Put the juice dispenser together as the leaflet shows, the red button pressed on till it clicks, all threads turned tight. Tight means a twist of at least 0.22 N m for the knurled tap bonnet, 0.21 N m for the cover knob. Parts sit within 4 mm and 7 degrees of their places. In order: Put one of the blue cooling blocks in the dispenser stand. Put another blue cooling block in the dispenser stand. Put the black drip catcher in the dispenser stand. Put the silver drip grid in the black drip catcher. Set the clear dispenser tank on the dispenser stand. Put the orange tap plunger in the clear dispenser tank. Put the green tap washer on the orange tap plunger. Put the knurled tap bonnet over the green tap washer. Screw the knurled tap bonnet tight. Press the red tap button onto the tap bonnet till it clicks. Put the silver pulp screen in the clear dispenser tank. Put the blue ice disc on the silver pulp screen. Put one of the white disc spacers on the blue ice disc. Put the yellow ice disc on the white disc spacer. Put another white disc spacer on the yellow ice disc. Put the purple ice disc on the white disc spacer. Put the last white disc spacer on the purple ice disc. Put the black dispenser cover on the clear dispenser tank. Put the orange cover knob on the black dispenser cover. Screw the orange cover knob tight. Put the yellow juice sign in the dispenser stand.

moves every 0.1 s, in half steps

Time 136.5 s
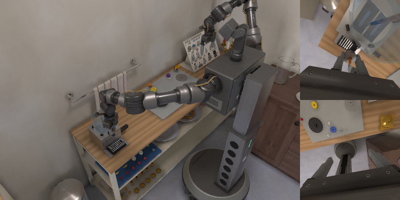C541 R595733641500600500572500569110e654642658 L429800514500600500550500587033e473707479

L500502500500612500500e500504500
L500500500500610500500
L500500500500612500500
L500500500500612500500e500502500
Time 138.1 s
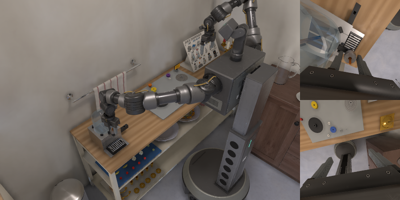C541 R594733641500600500572500569110e653642658 L429800514500600500585500447043e473707479

L500500500500456500500
L500500500500416500500
L500500500500394500500
L500500500500390500500
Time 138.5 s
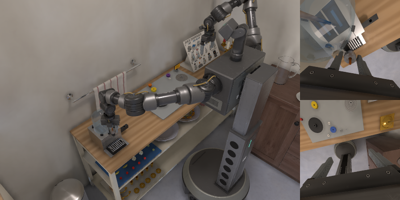C541 R594733641500600500572500569110e653642658 L429800515500600500600500506043e473709478

L501500498500388500500
L501500498500390500500
L500500500500390500500e499504497
L500500500500390500500
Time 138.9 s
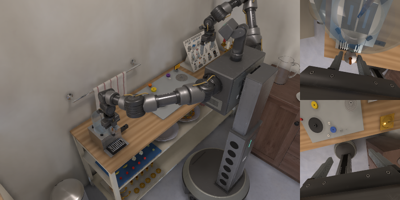C541 R594733641500600500572500569110e653642658 L429800514500600500565500576043e473711478

L501498503500388500500
L502500501500390500500
L500500500500390500500e502496501
L498500499500392500500
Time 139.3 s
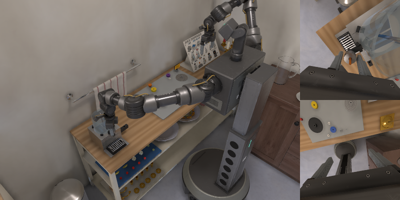C541 R594733641500600500572500569110e653642658 L429800514500600500490500600043e473712477

L500498500500390500500
L503500499498390499500e499500502
L500500500500390500500
L499498502500390500500e498498499
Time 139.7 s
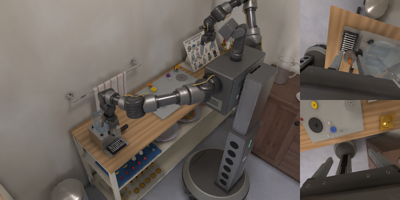C541 R594733641500600500572500569110e653642658 L429800514500600500421500562043e473712478

L500500500500388500500
Re501500498 L500498500500392500500e499496502
L501500498500390500500
L502500501500390500500e500496500
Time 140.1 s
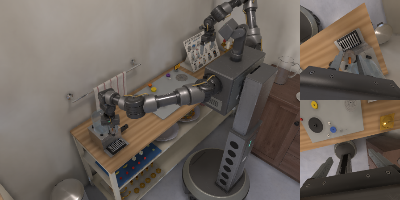C541 R594733641500600500572500569110e654642658 L428800514500600500400500497043e473712477

L503502499500390500500
L499498502500390500500e498498499
L500500500500390500500
L499498502500390500500e499496502
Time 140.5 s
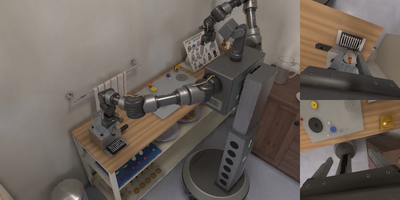C541 R594733641500600500572500569110e654642658 L429800515500600500441500419043e473712477

L501500498500390500500
L500498500500396500500
L501500498500434500500
L500500500
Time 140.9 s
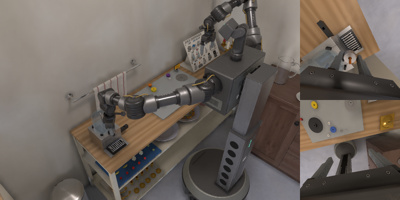C541 R594733641500600500572500569110e653642658 L429800514500600500497500400043e473713477

hold
L502500501500500500460
L500500500500500500460
L500500500500500500460
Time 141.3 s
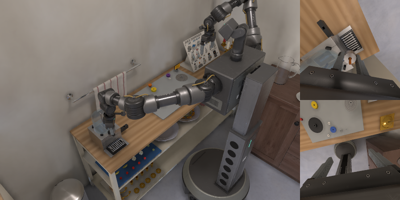C541 R594733641500600500572500569110e653642658 L429800514500600500497500400033e473713477

hold
L500500500500504500500
L500500500500516500500
L500500500500534500500e502490504
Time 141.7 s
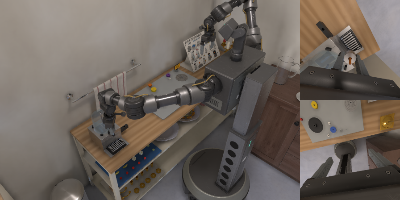C541 R594733641500600500572500569110e653642658 L429800514500600500489500401033e473713477

L500500500500564500500
L500500500500592500500
L502500501500606500500
L502500501500606500500
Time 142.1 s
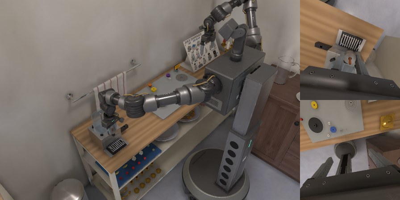C541 R594733641500600500572500569110e654642658 L429800514500600500430500428033e473711478

L500500500500606500500e500486507
L500500500500608500500
L500500500500608500500
L500500500498608499500
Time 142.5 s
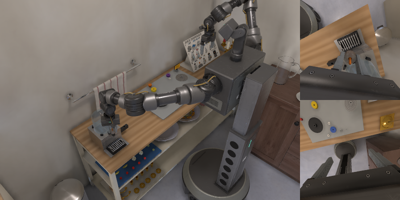C541 R594733641500600500572500569110e654642658 L429800514500600500400500499033e473709478

L500500500500608500500
L500500500500606500500
L500500500500606500500
L500500500500608500500
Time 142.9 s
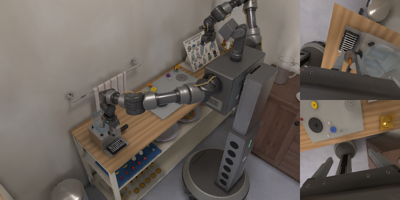C541 R594733641500600500572500569110e654642658 L429800514500600500428500569033e473708479

L500500500500608500500
L500500500500608500500e500502500
L500500500500606500500
L500500500500608500500
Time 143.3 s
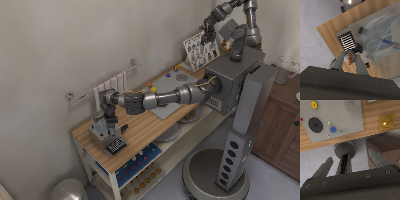C541 R594733641500600500572500569110e654642658 L429800514500600500498500600033e473707479

L502500501500608500500e499504502
L502500501500608500500
L500500500500608500500
L500498500500606500500
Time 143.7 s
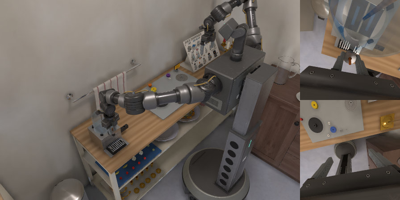C541 R594733641500600500572500569110e653642658 L429800514500600500569500572033e472707479

L500498500500606500500
L500498500500608500500e500504500
L500498500500608500500
L500498500500608500500
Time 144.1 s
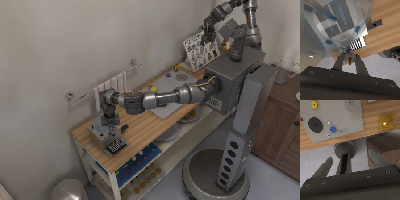C541 R594733641500600500572500569110e654642658 L429800514500600500599500513033e472707479

L502498501500608500500
L502498501500602500500
L502498501500564500500
L500498500500524500500
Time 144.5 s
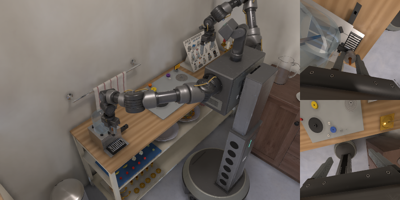C541 R594733641500600500572500569110e654642658 L429800514500600500585500448033e472706480

hold
hold
L502498501500500500510
hold
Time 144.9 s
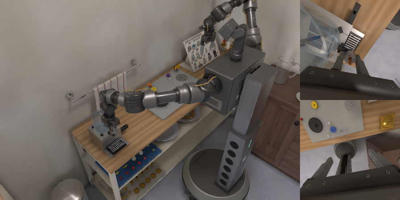C541 R594733641500600500572500569110e654642658 L429800514500600500585500447034e472706480

hold
hold
L501500498500492500500
L501500498500454500500
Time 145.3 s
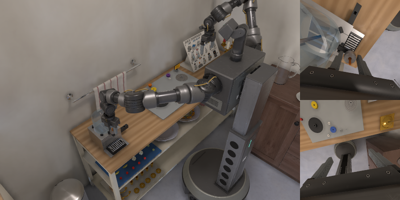C541 R594733641500600500572500569110e654642658 L429800514500600500588500452043e472706480

L500500500500414500500
L500500500500396500500
L500500500500390500500
L500500500500388500500
